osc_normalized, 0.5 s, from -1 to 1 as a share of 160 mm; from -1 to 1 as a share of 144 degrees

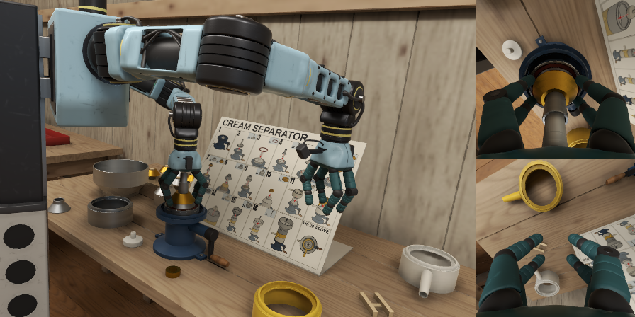R 451 -415 230, 0 1 -100, 0 100 1, 37, tips 19 -26 132, 19 27 131, -19 26 131, -19 -25 131. L 264 -88 143, 0 0 -100, 99 -11 0, 58, tips 19 36 130, 19 -38 131, -19 -38 131, -19 37 131. Base. Camera -76 -939 473, 49 84 -22, 87 -49 9

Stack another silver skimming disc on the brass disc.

[0.000, 0.000, 0.000, 0.000, 0.000, 0.000, 0.34, 0.000, 0.000, 0.000, 0.000, 0.000, 0.000, 0.000, 0.000, 0.000, 0.000, 0.000, 0.000, 0.001, 0.006, 0.424, 0.000, 0.000, 0.000, -0.18, -0.004, 0.014, 0.007, 0.000, -0.007, 0.000, 0.000, -0.008, 0.000, 0.000, 0.012, 0.000, 0.000, 0.000, 0.000]
